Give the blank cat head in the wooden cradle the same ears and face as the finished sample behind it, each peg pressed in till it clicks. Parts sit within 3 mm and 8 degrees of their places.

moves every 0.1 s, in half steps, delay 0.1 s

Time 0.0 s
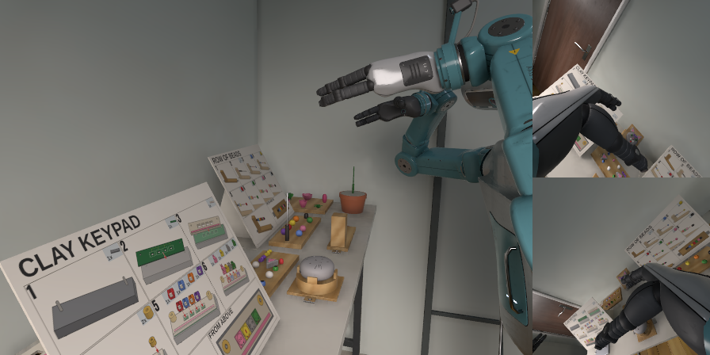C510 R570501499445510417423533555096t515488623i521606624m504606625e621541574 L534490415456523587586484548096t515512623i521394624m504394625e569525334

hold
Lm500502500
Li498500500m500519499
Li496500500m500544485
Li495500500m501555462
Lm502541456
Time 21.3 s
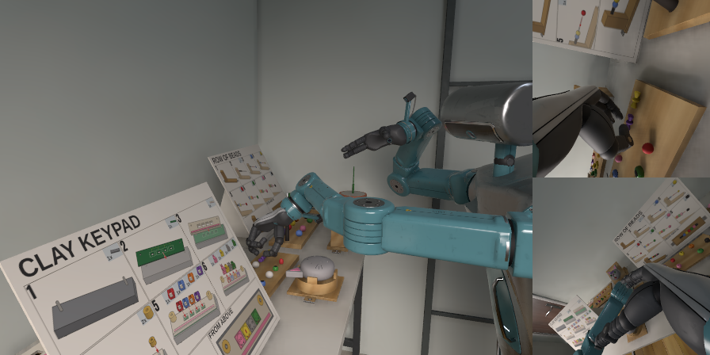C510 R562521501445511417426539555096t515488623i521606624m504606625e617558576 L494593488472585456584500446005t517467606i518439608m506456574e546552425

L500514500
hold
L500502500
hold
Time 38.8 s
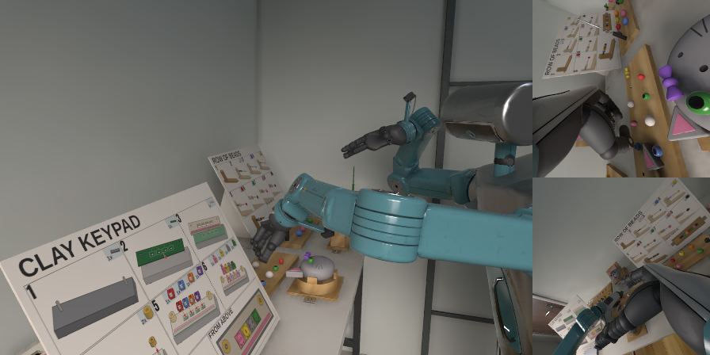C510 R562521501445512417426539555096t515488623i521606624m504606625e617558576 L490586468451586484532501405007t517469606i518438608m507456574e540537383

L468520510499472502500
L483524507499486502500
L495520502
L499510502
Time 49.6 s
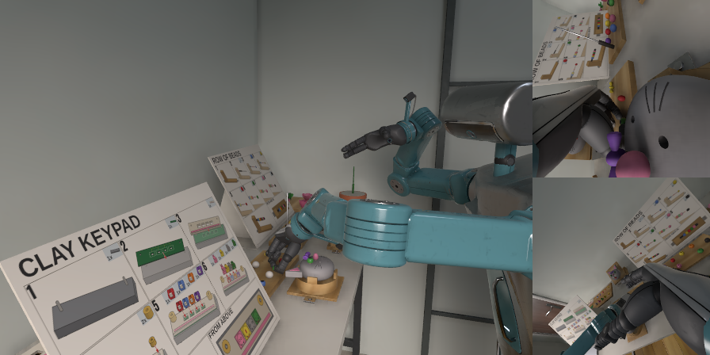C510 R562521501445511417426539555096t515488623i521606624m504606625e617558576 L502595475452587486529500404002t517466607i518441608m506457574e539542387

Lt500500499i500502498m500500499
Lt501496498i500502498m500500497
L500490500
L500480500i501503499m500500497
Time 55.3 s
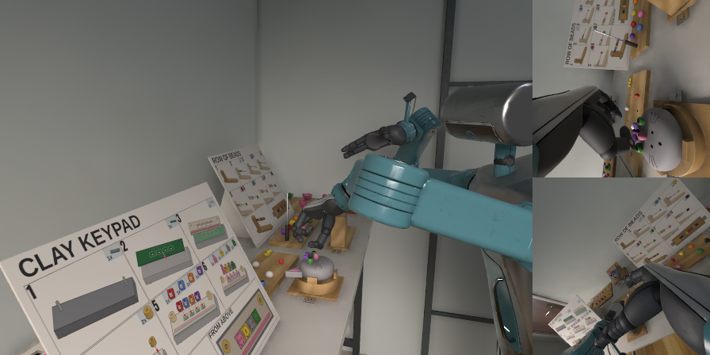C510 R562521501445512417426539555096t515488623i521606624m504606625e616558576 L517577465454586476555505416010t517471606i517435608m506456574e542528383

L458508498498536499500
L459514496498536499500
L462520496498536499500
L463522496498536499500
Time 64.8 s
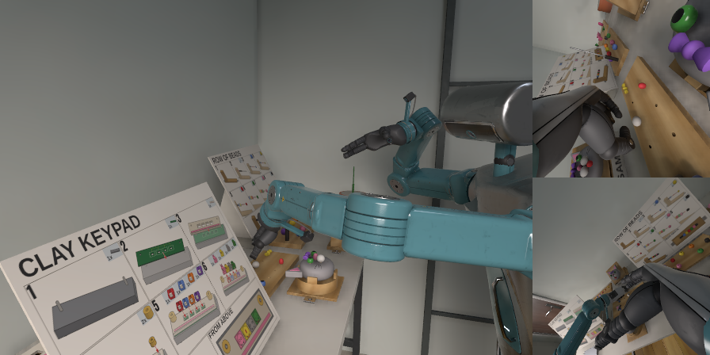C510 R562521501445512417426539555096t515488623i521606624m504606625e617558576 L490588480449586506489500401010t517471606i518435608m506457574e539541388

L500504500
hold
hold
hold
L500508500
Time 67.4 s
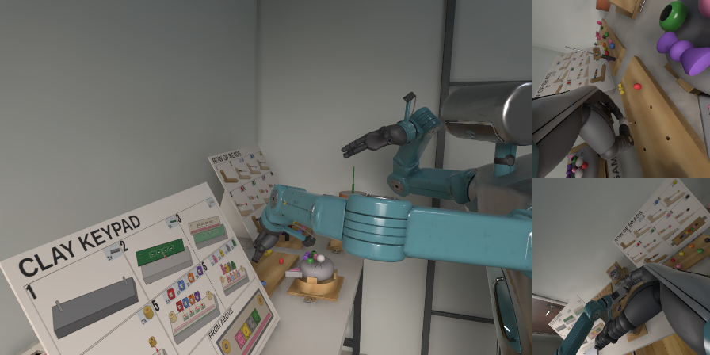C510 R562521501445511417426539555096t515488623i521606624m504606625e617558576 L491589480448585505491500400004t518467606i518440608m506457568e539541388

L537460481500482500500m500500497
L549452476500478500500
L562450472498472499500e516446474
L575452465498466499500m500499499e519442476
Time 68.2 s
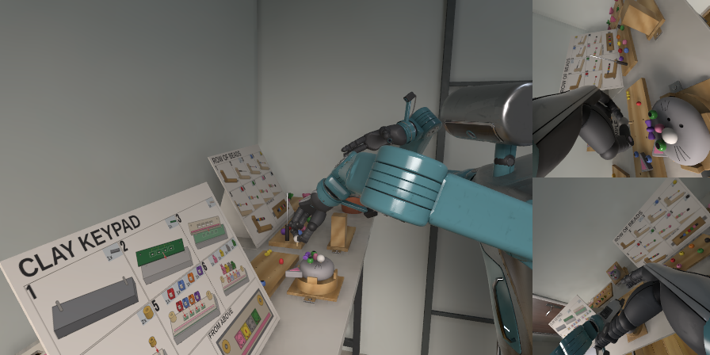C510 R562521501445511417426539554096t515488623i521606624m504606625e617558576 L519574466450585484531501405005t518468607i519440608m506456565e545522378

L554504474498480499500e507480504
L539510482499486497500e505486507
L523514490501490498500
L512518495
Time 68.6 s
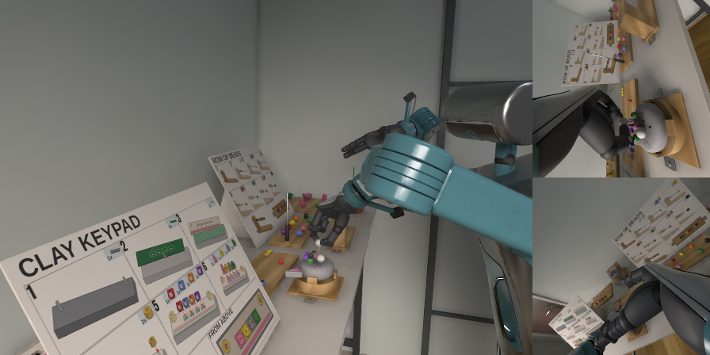C510 R563521501445511417426539554096t515488623i521606624m504606625e617558576 L528575462452585479541500409005t518468607i519440608m506456565e546520379

L503518499
L500510500
hold
hold
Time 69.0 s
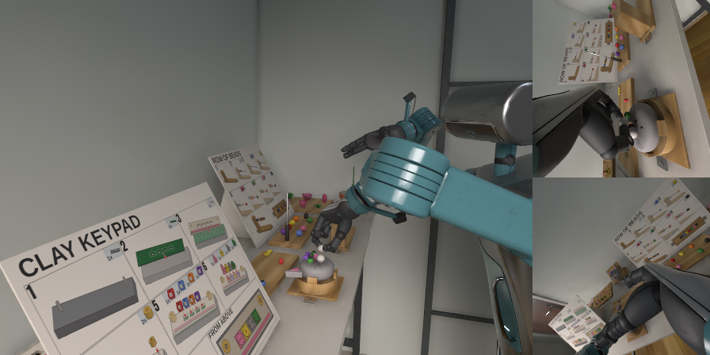C510 R562521501445511417426539555096t515488623i521606624m504606625e617558576 L528577461453586478542500409005t518468607i519440608m506456565e545521380

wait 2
L501504503504500502500
L503506504508500502500
L502506501
L500506500
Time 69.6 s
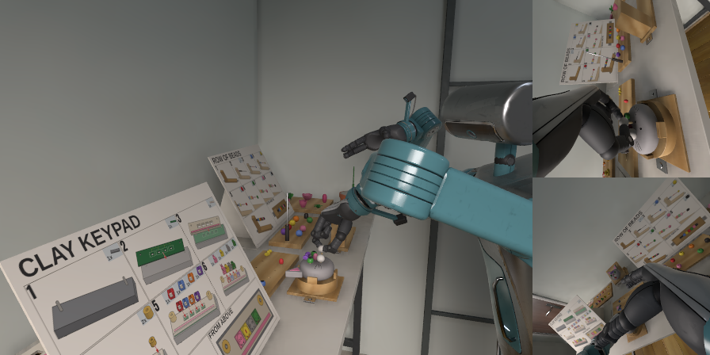C510 R562521501445511417426539555096t515488623i521606624m504606625e617558576 L529578462452586481542503409005t518468607i519440608m506456565e545522379

L500506500
L500506500
L500506500
L500508500
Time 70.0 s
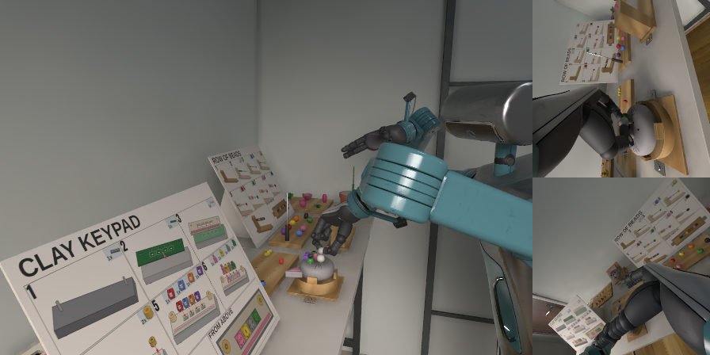C510 R562521501445511417426539555096t515488623i521606624m504606625e617558576 L529579462452586482542504409005t518468607i519440608m506456565e544523379

L500508500
L500510500
hold
hold
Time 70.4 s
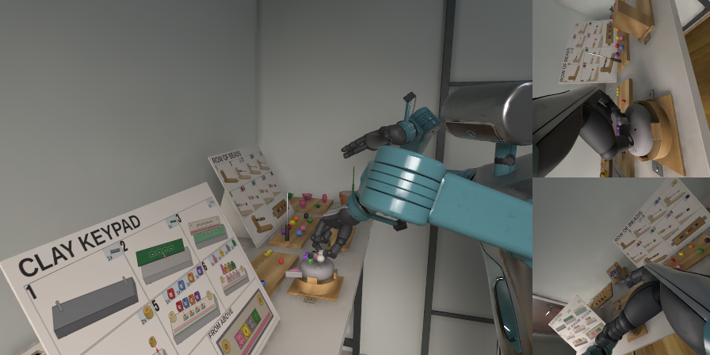C510 R562521501445511417426539555096t515488623i521606624m504606625e617558576 L529581462452586482542504409005t518468607i519440608m506456565e544524379

hold
Lt500498499i500502499
Lt499500500i500501500
Lt500501500i500499500
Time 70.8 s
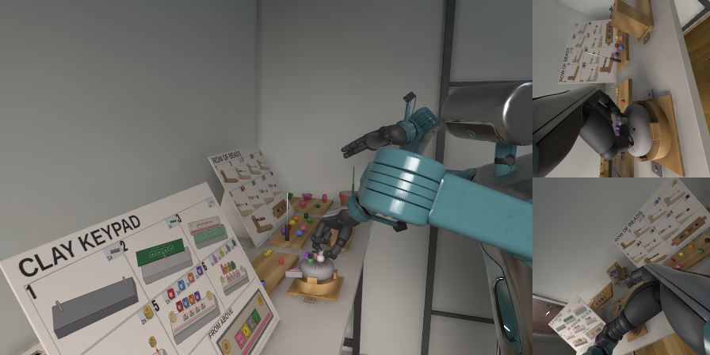C510 R562521501445511417426539555096t515488623i521606624m504606625e617558576 L529581462452586481542504409005t518468607i518440608m506456565e544524379

Lt500502500i500498500
Lt500503501i500497500
Lt500504501i500497500
hold
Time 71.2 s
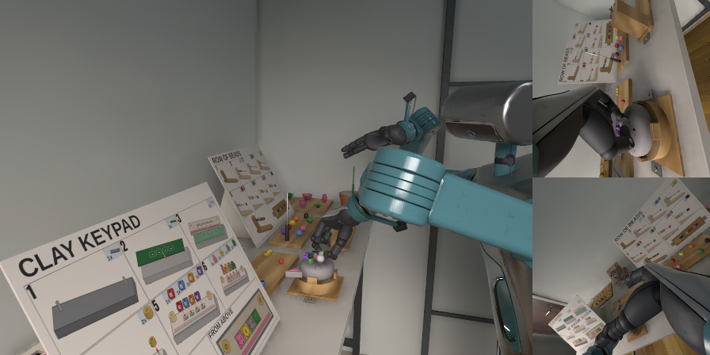C510 R562521501445511417426539555096t515488623i521606624m504606625e617558576 L529581462452586481542504409009t518471607i518437608m506456565e544524379

Lt500502500
Lt500501499
L500498500t500500499
L500490500t500498500
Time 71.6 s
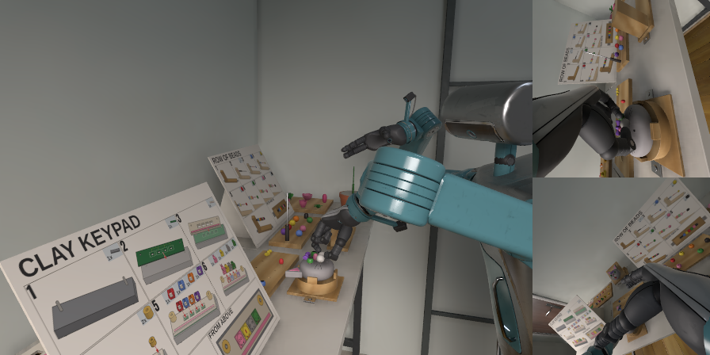C510 R562521501445511417426539555096t515488623i521606624m504606625e617558576 L529581462452586481542504409011t518473607i518436608m506456565e544524379

L500480500t500498500i500499500m500500502
L498476504500502500500m500501505
L492478507500506500500m500501507
L482484517499512502500m500500506e501494498
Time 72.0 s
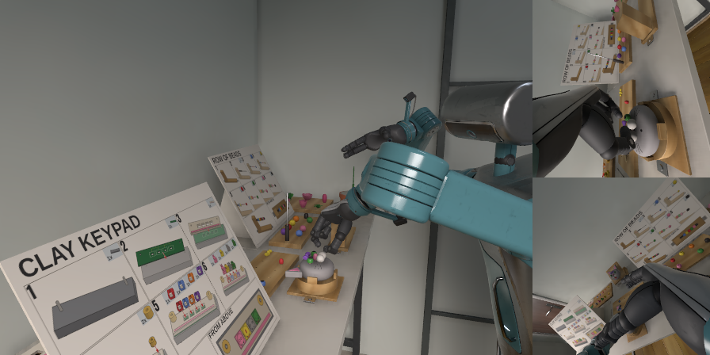C510 R562521501445511417426539555096t515488623i521606624m504606625e617558576 L528577463452586482540504409009t518471607i518436608m506457569e545522379

L471492530499518502500i499500500m500500504e500498504
L462502541498526499500i499500499m500500503
L454508548498532499500
L451516549498534499500
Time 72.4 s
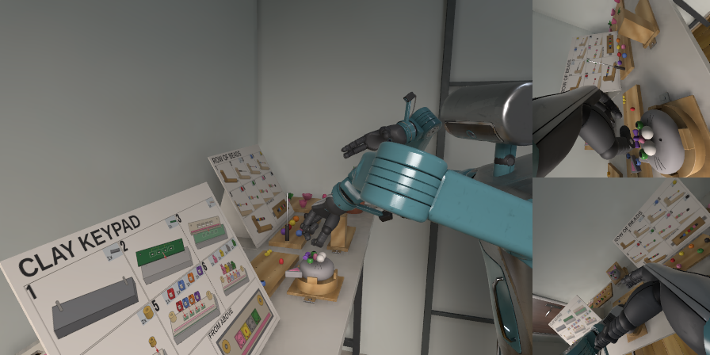C510 R562521501445511417426539555096t515488623i521606624m504606625e617558576 L522576470450586488527503404009t518470607i518436608m507457574e544522380

L451524549498536499500
L455532546498534499500
L459536544500534500500
L462536537500530500500
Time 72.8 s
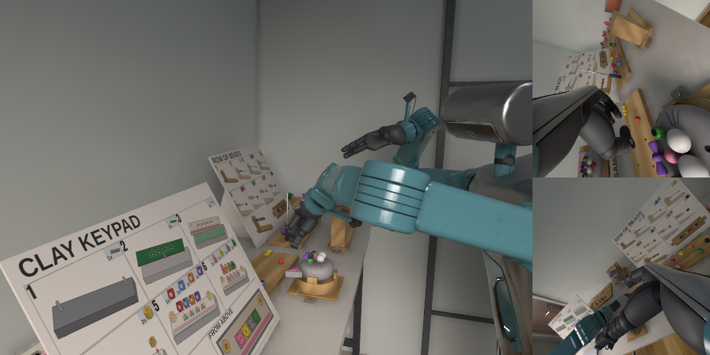C510 R562521501445512417426539555096t515488623i521606624m504606625e617558576 L511582480449586500502501400009t518470607i518435608m507457574e542528384

L472534528499524502500e493522526
L482530517499516502500
L492524507
L497518501
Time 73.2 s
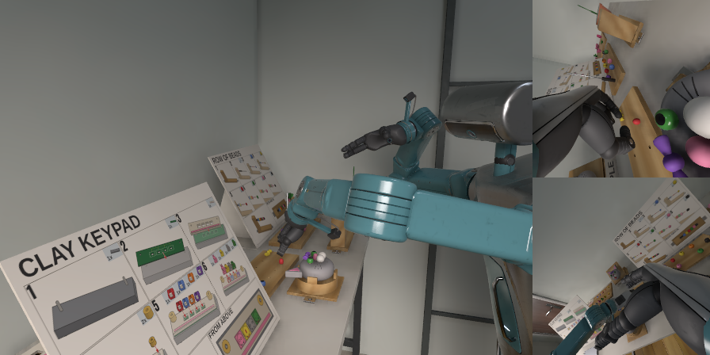C510 R562521501445511417426539555096t515488623i521606624m504606625e617558576 L506589486449586507486500401009t518470607i518435608m507457574e540535389

L500510500
hold
hold
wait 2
L502506501
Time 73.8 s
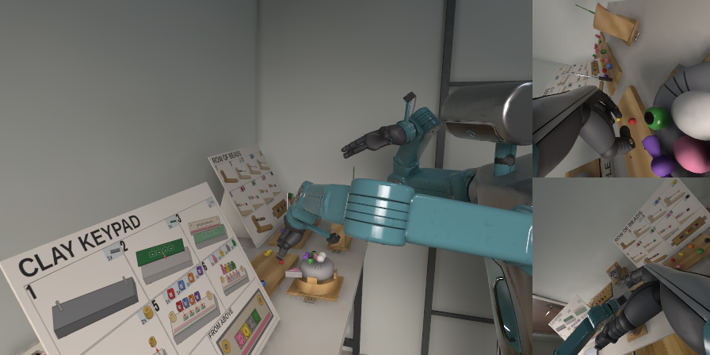C510 R562521501445511417426539555096t515488623i521606624m504606625e617558576 L506590486449586507487501401009t518470607i518435608m507457574e540535389

L503514504498500499500
L503516504
L502514501
L500514500
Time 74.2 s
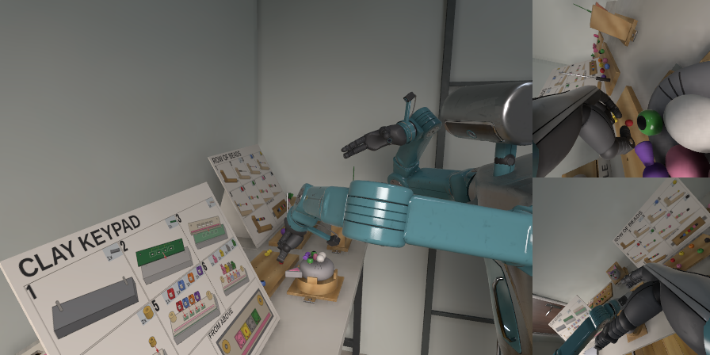C510 R562521501445511417426539555096t515488623i521606624m504606625e617558576 L506593486450586507487500401009t518470607i518435608m507457574e539537390

L500514500
L500508500
hold
hold
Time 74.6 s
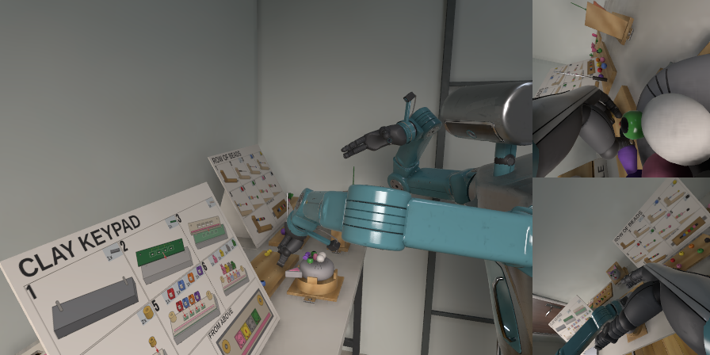C510 R562521501445512417426539555096t515488623i521606624m504606625e617558576 L506595486450586507487500401009t518470607i518435608m507457574e539538390

Lt500495500i501505500
hold
hold
Li500505500
Lt500499500i500505500
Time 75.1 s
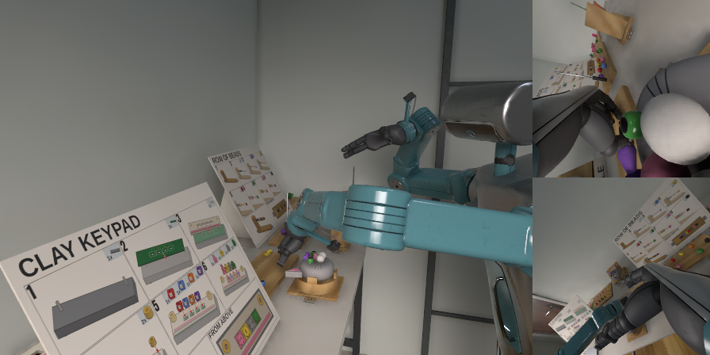C510 R562521501445511417426539555096t515488623i521606624m504606625e617558576 L507595486450586507487500401002t518466607i518440608m507457574e539538390

Lt500499500i500505500
Lt500502499i500500499
Lt500499498i500501499m500500498
Lt500498498i500502499m500500497
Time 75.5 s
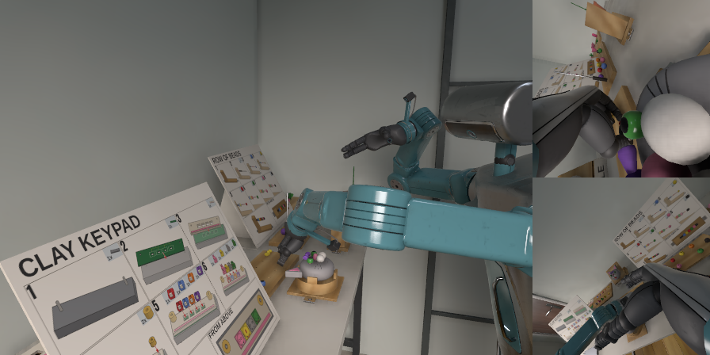C510 R562521501445511417426539555096t515488623i521606624m504606625e617558576 L507595486450586507487500401001t518467606i519443607m507457574e539538390

Lt500497499i500503499m500500497
L500494500t500497499m500500497
L500484500m500500497
L501474498t500498499m500500497
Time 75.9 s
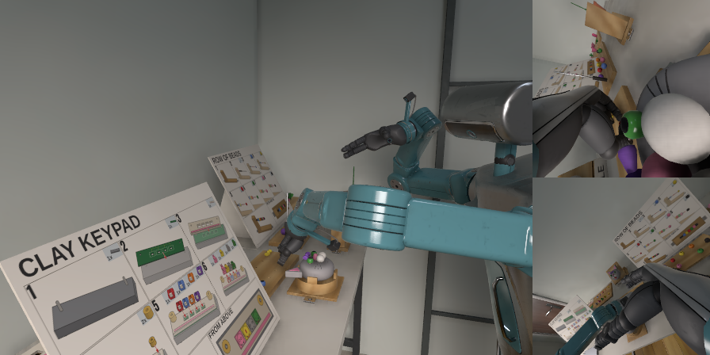C510 R562521501445511417426539555096t515488623i521606624m504606625e617558576 L506594486450586507487500401000t518466606i519444608m507457570e539537390

L505470496m500500497
L512466486500502500500m500500499
L522464475500506500500
L531456462500510500500e510470455
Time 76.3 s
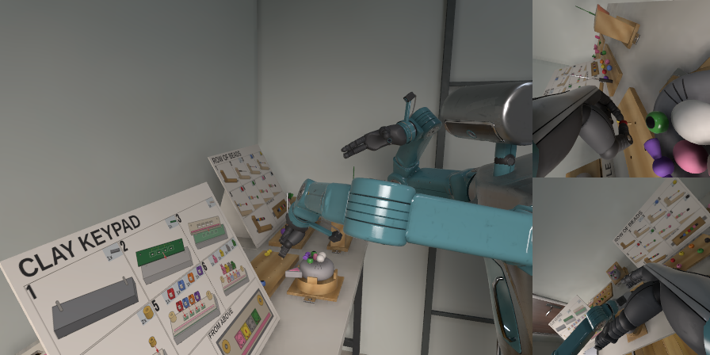C510 R562521501445511417426539555096t515488623i521606624m504606625e617558576 L508589485450586507486500401000t518466606i519444608m507456567e540535388

L541448452500512500500
L551448441500514500500
L561456433498516499500
L562470431499516497500
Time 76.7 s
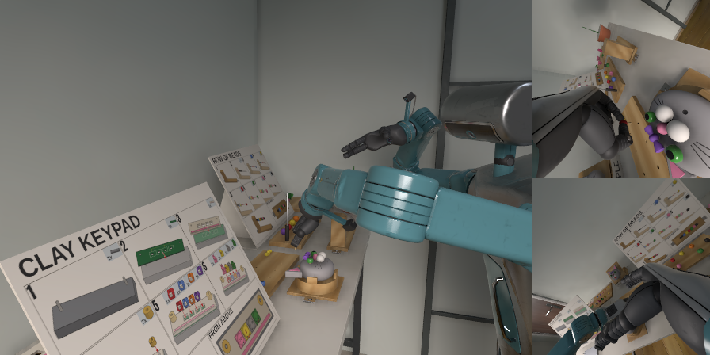C510 R562521501445511417426539554096t515488623i521606624m504606625e617558576 L516578475450586511478500403000t518466606i519444608m507456568e543529376

L556488437499514497500e525498427
L545500449500510500500t500497499i500504499m500499499e523498444
L533508463500506500500i501504498m500499498
L521512477498504499500
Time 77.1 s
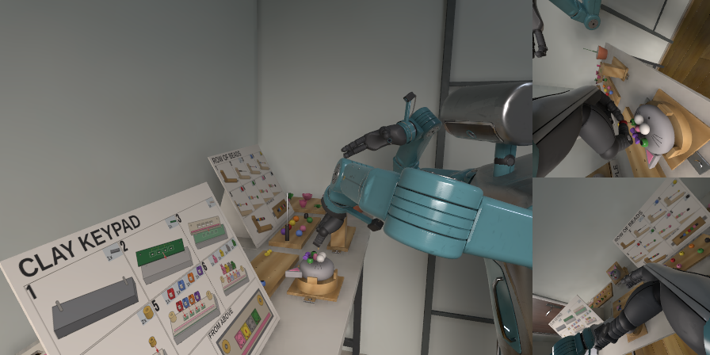C510 R562521501445511417426539554096t515488623i521606624m504606625e617558576 L529575462451586517468500405001t518466606i519444608m507456567e549528359

L510520489t500498499i500502498
L504518497i500502499m500500501
L500510500
Lm500501502
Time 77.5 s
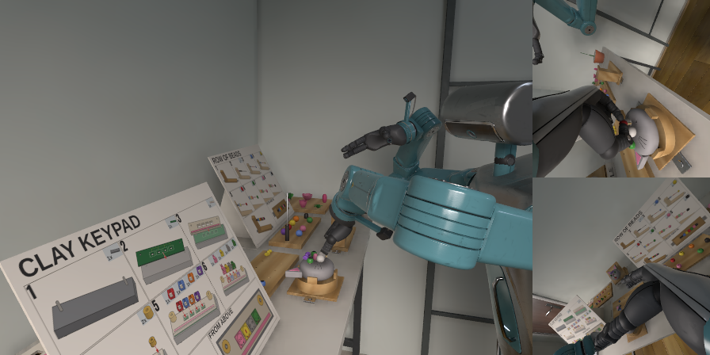C510 R562521501445511417426539555096t515488623i521606624m504606625e617558576 L531578460452586517466499406001t518466606i519444608m507456566e549530358

hold
hold
hold
L503504499511500501500
L505506498517500502500
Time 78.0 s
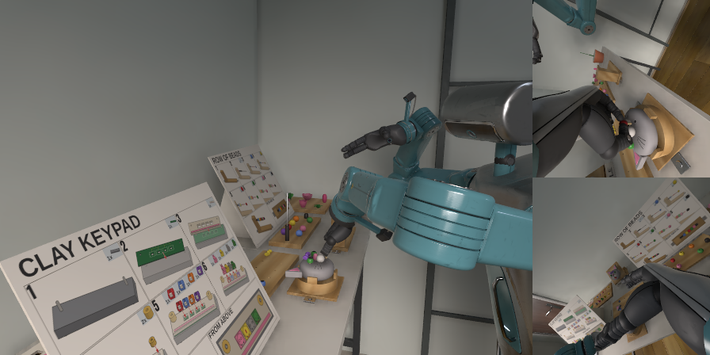C510 R562521501445511417426539555096t515488623i521606624m504606625e617558576 L531578460452586517466500406000t518466606i519444608m507457568e549531357

L505506498513500500500
L502504501
L499506502
L500506500
